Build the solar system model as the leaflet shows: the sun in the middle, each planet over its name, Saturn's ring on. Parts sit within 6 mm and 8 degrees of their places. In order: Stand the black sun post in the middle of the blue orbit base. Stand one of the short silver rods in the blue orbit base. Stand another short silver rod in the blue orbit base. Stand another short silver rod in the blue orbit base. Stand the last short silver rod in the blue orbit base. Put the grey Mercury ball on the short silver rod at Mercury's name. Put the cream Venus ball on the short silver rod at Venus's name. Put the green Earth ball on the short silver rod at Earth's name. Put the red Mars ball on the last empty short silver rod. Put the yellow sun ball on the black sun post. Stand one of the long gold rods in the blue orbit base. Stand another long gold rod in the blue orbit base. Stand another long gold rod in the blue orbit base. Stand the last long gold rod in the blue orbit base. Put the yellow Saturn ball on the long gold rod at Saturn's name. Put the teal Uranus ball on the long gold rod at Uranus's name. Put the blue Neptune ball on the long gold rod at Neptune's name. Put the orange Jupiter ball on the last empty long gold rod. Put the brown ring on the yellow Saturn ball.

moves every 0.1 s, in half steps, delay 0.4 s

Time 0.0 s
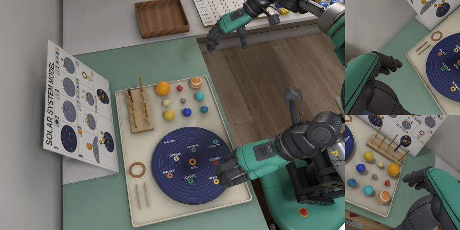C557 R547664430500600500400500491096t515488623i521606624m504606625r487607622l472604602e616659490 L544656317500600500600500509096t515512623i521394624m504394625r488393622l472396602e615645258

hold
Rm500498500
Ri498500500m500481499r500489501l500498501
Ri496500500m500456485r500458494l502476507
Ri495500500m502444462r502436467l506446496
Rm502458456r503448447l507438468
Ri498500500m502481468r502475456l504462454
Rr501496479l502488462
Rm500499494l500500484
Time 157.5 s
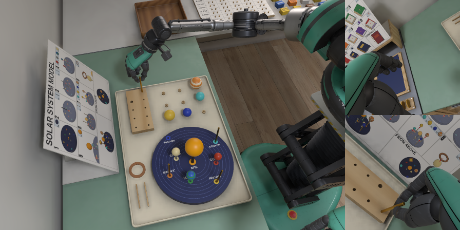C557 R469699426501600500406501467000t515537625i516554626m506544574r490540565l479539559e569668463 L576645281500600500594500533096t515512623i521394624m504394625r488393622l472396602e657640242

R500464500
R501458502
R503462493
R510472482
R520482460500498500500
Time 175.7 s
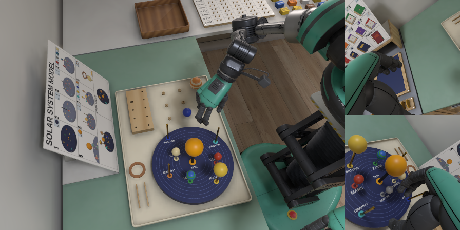C557 R530682375501600499422500437048t515515624i523578625m506578626r490540566l479540559e570673460 L576645281500600500595500533096t515512623i521394624m504394625r488393622l472396602e657640242

R496530566502512499500e561494530
R494540574500514500500e579556510
R492552590501516502500
R492558587503514501500
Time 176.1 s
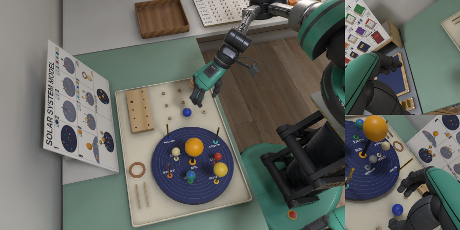C557 R528688395500600499414500449048t515515624i523578625m506578626r490540566l479540559e586660481 L576645281500600500595500533096t515512623i521394624m504394625r488393622l472396602e657640242

R495558569503510501500
R497550542502506499500
R498538520
R500522507502502499500
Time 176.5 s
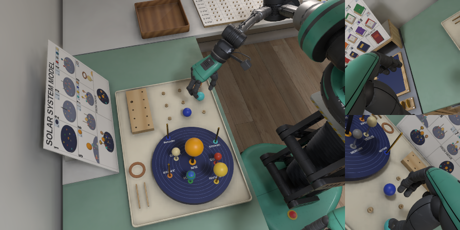C557 R527697410500600499410499457048t515515624i523578625m506578626r490540566l479540559e601666484 L576645280500600500594500533096t515512623i521394624m504394625r488393622l472396602e657640242

hold
hold
hold
R500512500
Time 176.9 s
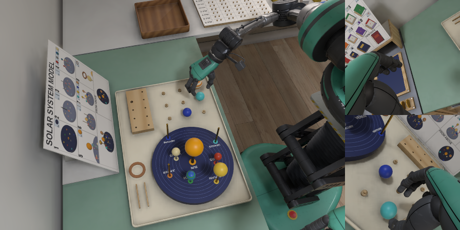C557 R527706418500600500408500460048t515515624i523578625m506578626r490540566l479540559e612672483 L576645281500600500594500533096t515512623i521394624m504394625r488393622l472396602e656640242

R500524500
R500534500
R500534500t500503500i500497500m500497500
R500532500t500505500i500495500m500494500
R500526500t500505500
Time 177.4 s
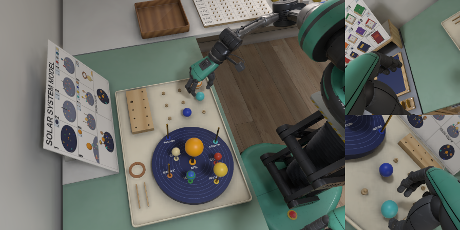C557 R527707418500600500408500461048t515515624i523578625m506578626r490540566l479540559e612672483 L576645281500600500594500533096t515512623i521394624m504394625r488393622l472396602e656640242

R502516499t500504500i500495500m500494500
Rt500504500i500495500m500494500
Rt500504500i500495500m500494500
Rt500504500i500495500m500494500
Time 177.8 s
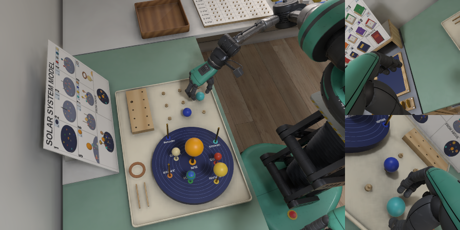C557 R527714418500600500408500461043t515517624i523576625m506576626r490540566l479540559e613674482 L576645281500600500594500533096t515512623i521394624m504394625r488393622l472396602e656640242

Rt500499500i500495500m500500499
Rt500502500i500499500m500497499
R501500502t500507499i500498499m500496498r500500498l500500499
R501494502r500500497l500500497
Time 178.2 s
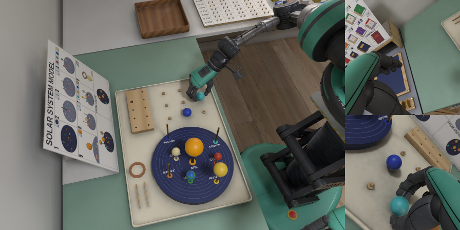C557 R527716418500600500408500461033t515522624i523570625m506569626r490540566l479540559e614674482 L576645281500600500594500533096t515512623i521394624m504394625r488393622l472396602e656640242

R501486502i500497499m500495499
R502478499r500500497
R502474499r500500497l500500498
R502466492500498500500l500501498
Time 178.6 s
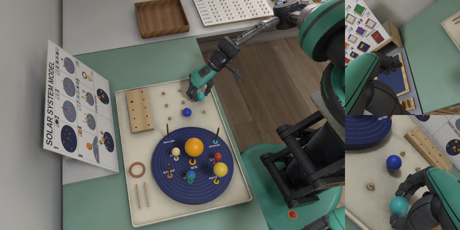C557 R527716418500600500408500461031t515522625i524568626m507568626r490540566l479540559e614674482 L576645281500600500594500533096t515512623i521394624m504394625r488393622l472396602e656640242

R502454480500496500500
R506442461500490500500r500501498l500501499
R513436438500486500500e439464507
R517434421500480500500
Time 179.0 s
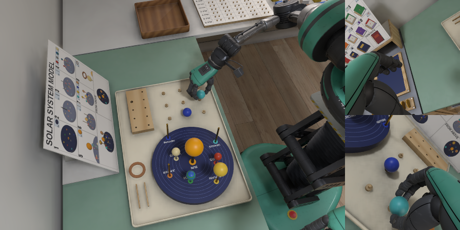C557 R527713418500600500408500461030t515523625i524568625m507568626r490540562l479540556e614674482 L576645281500600500594500533096t515512623i521394624m504394625r488393622l472396602e656640242

R519436413501476497500
R519444413501476497500e407438494
R518450418499478498500e421488471
R516454420499478498500e430542447
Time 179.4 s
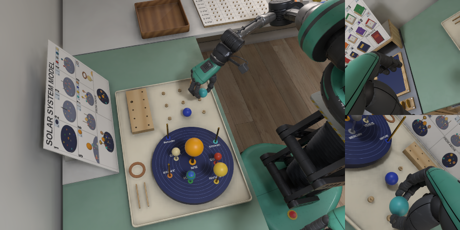C557 R528702411500600500410500456030t515523625i524568625m507568626r490541559l478541554e606670483 L576645281500600500594500533096t515512623i521394624m504394625r488393622l472396602e656640242

R518456411499476498500e426560426
R519456406499476498500e421544417
R519460413499480498500e429530419
R518468426499484498500
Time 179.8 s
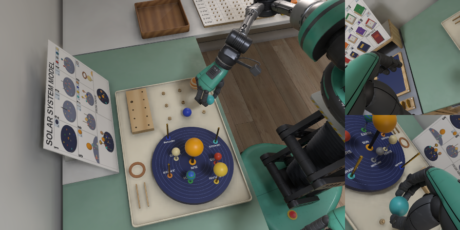C557 R532690394501600502418501442030t515523625i524568625m507568626r490541559l478541554e588660482 L576645281500600500594500533096t515512623i521394624m504394625r488393622l472396602e657640242

R513480445498490501500
R509492461498494501500t501507499r500501500
R505498481
hold
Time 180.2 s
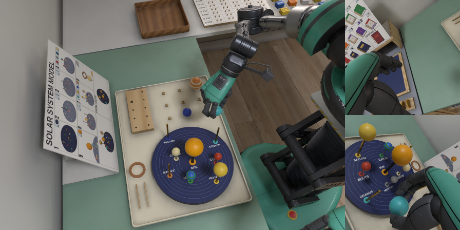C557 R535682376502600501428503431030t515523625i524568625m507568626r490541559l478541554e573669466 L576645281500600500594500533096t515512623i521394624m504394625r488393622l472396602e657640242

hold
hold
R500508500
R500518500
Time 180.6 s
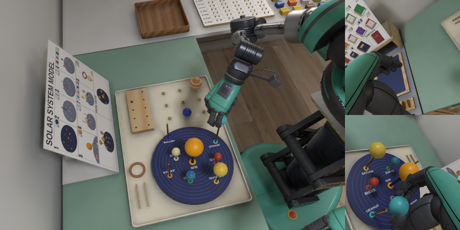C557 R537680367502600501432502427030t516523625i524568625m507568626r490542559l478541554e568672458 L576645281500600500594500533096t515512623i521394624m504394625r488393622l472396602e657640242

R499528503
R499532503
R501530502
R500522500
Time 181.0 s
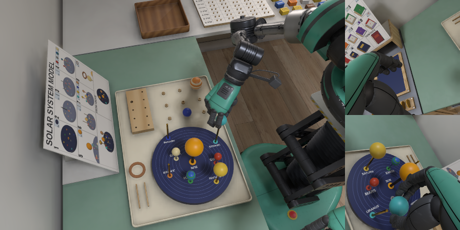C557 R537681367502600501432502427030t516523625i524568625m507568626r490542559l478541554e568672458 L576645281500600500594500533096t515512623i521394624m504394625r488393622l472396602e657640242

R500514500
R500510500
R500508500
R500508500
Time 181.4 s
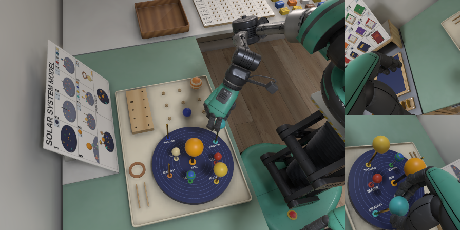C557 R537687368502600501432502427030t516523625i524568625m507568626r490542559l478541554e571673460 L576645281500600500594500533096t515512623i521394624m504394625r488393622l472396602e657640242

hold
R500502500
hold
hold
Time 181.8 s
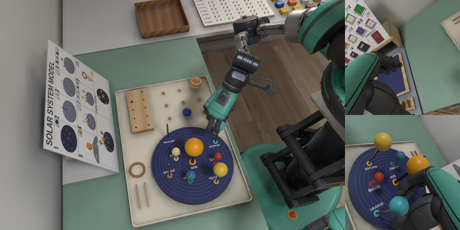C557 R537689368502600501432502427030t516523625i524568625m507568626r490542559l478541554e572674461 L576645281500600500594500533096t515512623i521394624m504394625r488393622l472396602e657640242

R500504500
R500510500
R500510500
Rt500505499i499498500m500497499
Rt500502500i500499500m500499500
Rt500499500i500501500m500501500
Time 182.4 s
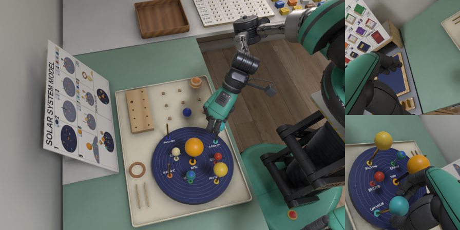C557 R537690368502600501432502427030t516523625i524568625m507568626r490542559l478541554e572674461 L576645281500600500594500533096t515512623i521394624m504394625r488393622l472396602e657640242

Rt500499500m500501500
Rt500498500i500502500m500502500
Rt500498500i500503500m500503500
Rt500495500i500506500m500507500r500500501l500500501
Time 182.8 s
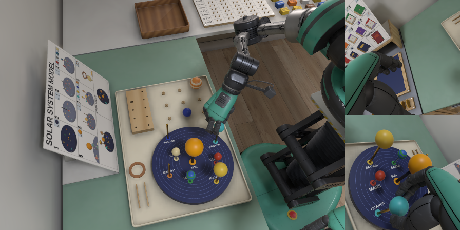C557 R537691367502600501432502427031t516522625i524568625m507568626r490542559l478541554e573675461 L576645281500600500594500533096t515512623i521394624m504394625r487393622l472396602e657640242

Ri500507500m500508500r500500502l500500502
Rm500506499
Rr500500502
Rr500500502l500500502
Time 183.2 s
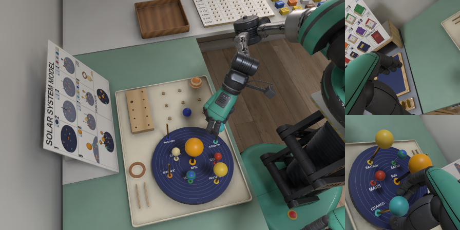C557 R537691367502600501432502427035t516520625i524570625m507570626r490542559l478541554e572675461 L576645281500600500594500533096t515512623i521394624m504394625r488393622l472396602e657640242

Rm499500500
Rr500500502
Rr500500502
Rl500499501
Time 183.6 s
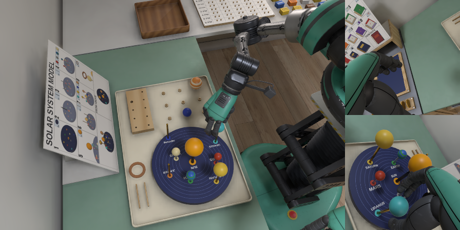C557 R537691368502600501432502427047t515516625i524577625m507578625r490542562l478541556e572675461 L576645281500600500594500533096t515512623i521394624m504394625r488393622l472396602e657640242

Rr500499501
Rr500499501l501499501
hold
R500492500i500501500r500499501
R500478500l500499501
R500466500
R498464504
R491474512500502500500
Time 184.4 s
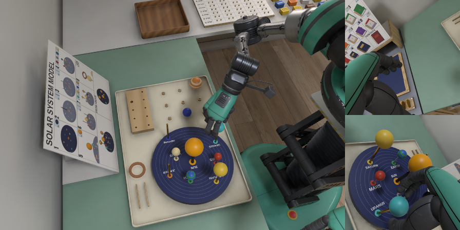C557 R537691368502600501432502427047t515516625i524577625m506578625r490541565l479540559e572675461 L576645281500600500594500533096t515512623i521394624m504394625r488393622l472396602e657640242

R481488526500506500500
R466502544500512500500
R453514562500518500500
R443524575501524502500
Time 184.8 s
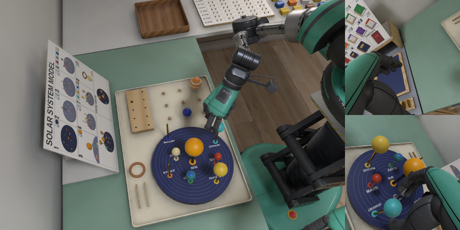C557 R537685368502600501432502427047t516516625i524578625m506578625r490540566l478539560e570673460 L576645281500600500594500533096t515512623i521394624m504394625r488393622l472396602e657640242

R439534580499528503500
R439544580499532503500
R441554576501530502500
R451560565501526502500
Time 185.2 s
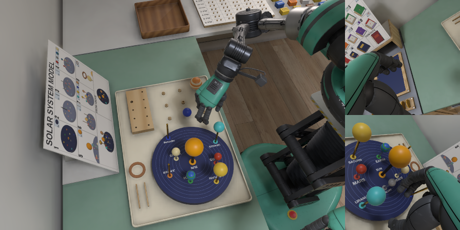C557 R529686378502600501425502434047t516516625i524578625m506578625r490540566l478539560e573670466 L576645281500600500595500533096t515512623i521394624m504394625r488393622l472396602e657640242

R462562549501520502500
R477556531499512503500
R489544516500506500500
R497528507500502500500
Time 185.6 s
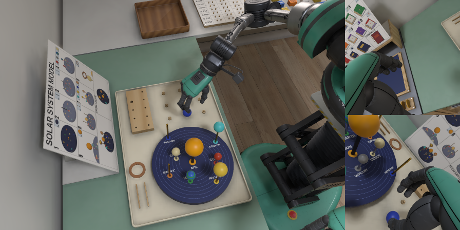C557 R517695394501600501413501450047t516516625i524578625m506578625r490540566l478539560e582665476 L576645281500600500594500533096t515512623i521394624m504394625r488393622l472396602e657640242

hold
hold
hold
R500512500
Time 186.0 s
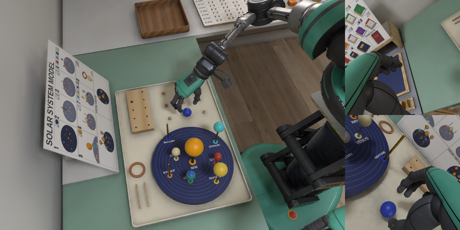C557 R513706400500600500410501457047t516516625i524578625m506578625r490540566l478539560e586665478 L576645281500600500594500533096t515512623i521394624m504394625r488393622l472396602e657640242

R500524500
R500534500
R498534501t499504500i500497500m500497500
R501532502t499506500i500495500m500495500
R500526500i500495500
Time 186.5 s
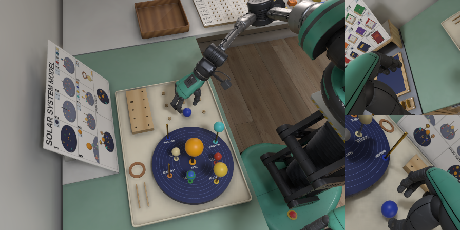C557 R513707399500600500410500457047t516516625i524578625m506578625r490540566l478539560e586665478 L576645281500600500594500533096t515512623i521394624m504394625r488393622l472396602e657640242

R500516500t500506500i500495500m500495500
Rt500505500i500495500m500495500
Rt500505500i500495500m500495500
Rt500501499i500495500m500495500
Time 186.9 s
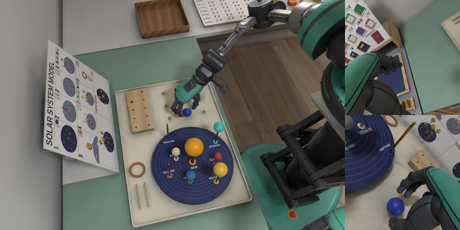C557 R513714400500600501410500457042t515519625i524575625m506575625r490540566l478539560e587668478 L576645281500600500594500533096t515512623i521394624m504394625r488393622l472396602e657640242

Ri500499500m500495500
Rt501507498i499498499m500499499
Rt501510498i499498499m500499499r500500497l501501498
hold
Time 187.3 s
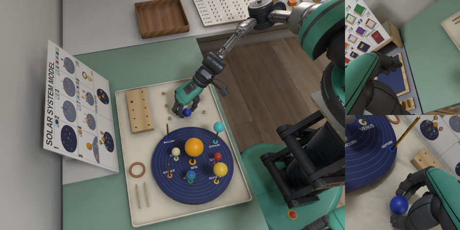C557 R513716400500600501410500457031t515524625i524570626m506569625r490540566l478539560e588669477 L576645281500600500594500533096t515512623i521394624m504394625r488393622l472396602e657640242

R500494500t500508499r500500497l501501497
R500486500t500507499i500496499r500500497
R500480500m500497499l500500498
R500476500
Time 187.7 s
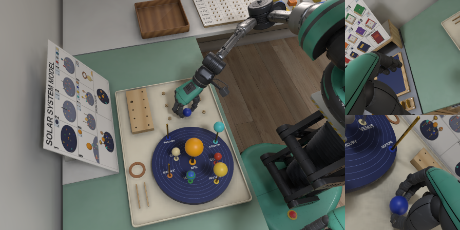C557 R513716400500600501410500457030t515524624i524569625m506568625r490540565l478539559e587669477 L576645281500600500594500533096t515512623i521394624m504394625r488393622l472396602e657640242

R498468497r500501498l500500498
R494456490
R486442478500498500500
R477432463
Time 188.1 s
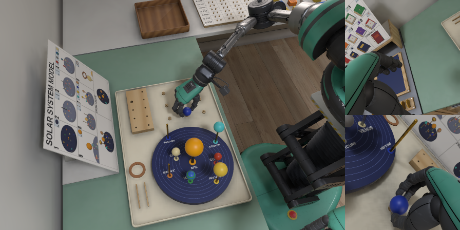C557 R513714400500600501410500457029t515525624i524569625m506569625r490540561l479540556e587668478 L576645281500600500594500533096t515512623i521394624m504394625r488393622l472396602e657640242

R467426450500498500500
R461424440500498500500
R456428436500496500500
R455432434
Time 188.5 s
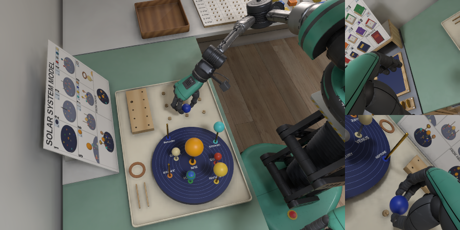C557 R512706398500600500410500457029t515525624i524569625m506569625r491541560l479540554e584668476 L576645281500600500594500533096t515512623i521394624m504394625r488393622l472396602e657640242

R458442436500496500500
R463452443
R470468455
R478482469499500503500
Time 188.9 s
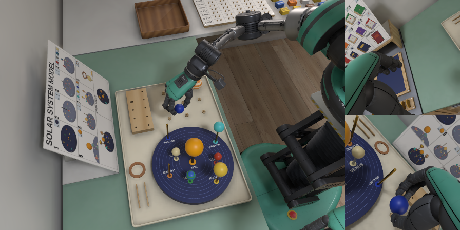C557 R504691386500600500411501455029t515525624i524569625m506569625r491541560l479540554e572672463 L576645281500600500594500533096t515512623i521394624m504394625r488393622l472396602e657640242

R488492481
R495496491
hold
hold
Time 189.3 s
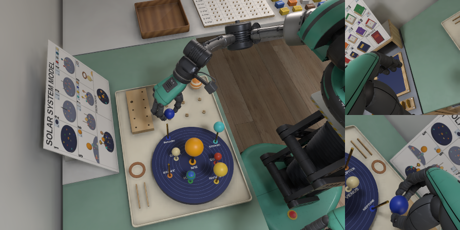C557 R496682375501600500411501454029t515525624i524569625m506569625r491541560l479540554e561671449 L576645281500600500594500533096t515512623i521394624m504394625r488393622l472396602e657640242

hold
R501514502
R502528503
R502538503
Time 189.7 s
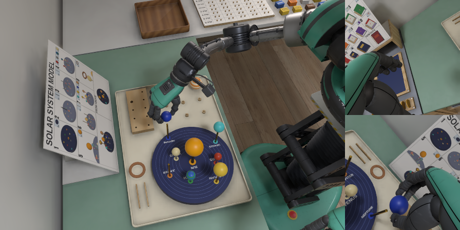C557 R495681372500600500411500453029t515525624i524569625m506569625r491541560l479540554e560670446 L576645281500600500594500533096t515512623i521394624m504394625r488393622l472396602e657640242

R501534502
R502524499
R502514499
R500508500
R500508500
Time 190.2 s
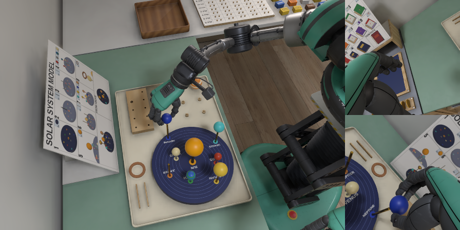C557 R495685373500600500411500454029t515525624i524569625m506569625r491541560l479540554e561672447 L576645281500600500594500533096t515512623i521394624m504394625r488393622l472396602e657640242

hold
hold
hold
hold
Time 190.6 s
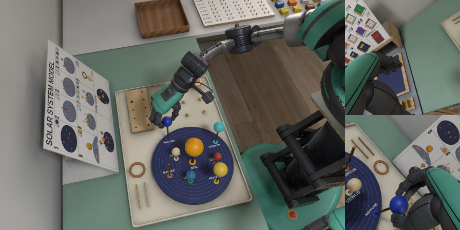C557 R495689373500600500411500454029t515525624i524569625m506569625r491541560l479540554e562673448 L576645281500600500594500533096t515512623i521394624m504394625r488393622l472396602e657640242

hold
R501504502
R501510502
hold
R500504500t501505499i499497499l500501499
Rt500502500i500499500m500499500l500501500
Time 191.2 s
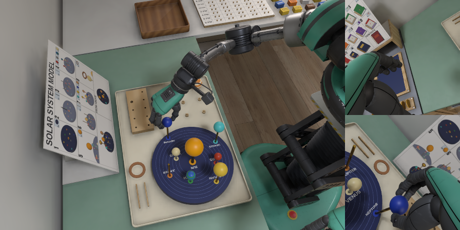C557 R495690373500600500411500454029t515525624i524569625m506569625r491541560l479540554e563674448 L576645281500600500594500533096t515512623i521394624m504394625r487393622l472396602e657640242

Rt500499500i500501500m500501500l500499500
Rt500499500i500501500m500502500l500499501
R500500500t500498500i500502500m500502500
Rt500498500i500503500m500503500
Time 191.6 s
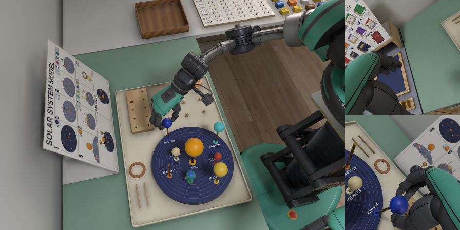C557 R495691373500600500411500454029t515525624i524569625m506569625r490541559l479540554e563674448 L576645281500600500594500533096t515512623i521394624m504394625r488393622l472396602e657640242

Rt500494500i500506500m500506500r500500501
Rm500506500r500500502l500500502
Rr500500503l501499503
Rr499500503
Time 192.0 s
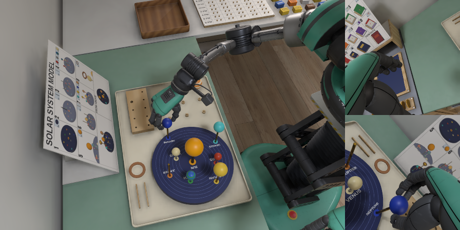C557 R495691373500600500411500454033t515523625i524571625m506571625r490541559l478540554e563674448 L576645281500600500594500533096t515512623i521394624m504394625r488393622l472396602e657640242

Rr499500503l501499502
Rr500500502l500500502
Rr500500502
Rr500500502
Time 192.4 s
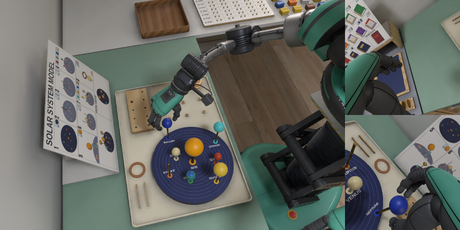C557 R495692373500600500411500454044t514518624i524576625m506577625r491541562l479539557e563674448 L576645281500600500594500533096t515512623i521394624m504394625r488393622l472396602e657640242

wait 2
R500484500t501494500i500505500m500505500
R501468502t501491500i500509500m500508500
R502454503t500492500
R504450507
R509454523500502500500
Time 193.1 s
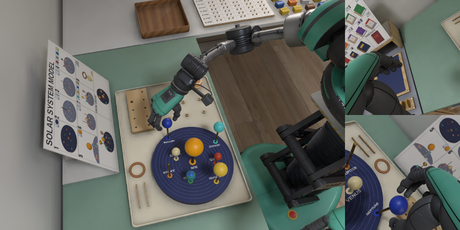C557 R495692373500600500411500454045t514517624i524577625m506577625r490541566l479539559e563674448 L576645281500600500594500533096t515512623i521394624m504394625r488393622l472396602e657640242

R519464542500506500500
R530482568500510500500
R539496586499514498500e543486581
R544512598499518498500
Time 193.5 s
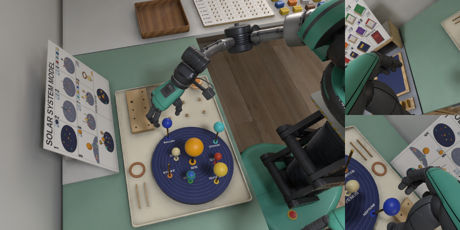C557 R495684373500600500411500454061t515509625i524585625m506585625r490541566l479539559e561672448 L576645281500600500594500533096t515512623i521394624m504394625r488393622l472396602e657640242

R546522601501518497500
R547530600501520497500
R546534598502520499500e588426601
R539532582502516499500e579418583
